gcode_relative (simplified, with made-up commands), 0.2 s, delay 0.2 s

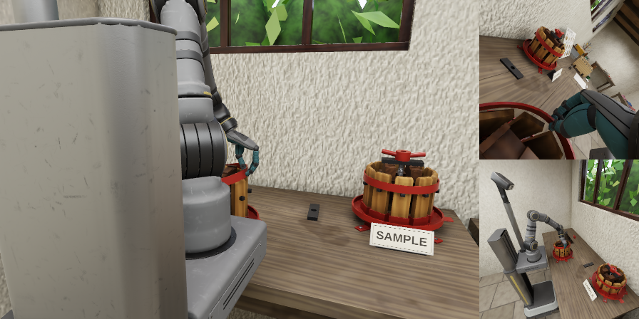R 390 28 191, -2 -1 -100, 8 -100 1, 0, tips 13 34 104, 19 43 104, 5 43 105. Base. Camera -388 -269 444, 89 37 -26, 38 -93 0

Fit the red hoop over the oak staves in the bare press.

G91 G1 X-0.2 Y-1.3 Z-15.5 A3.8 B0.0 C-0.1 S0.5
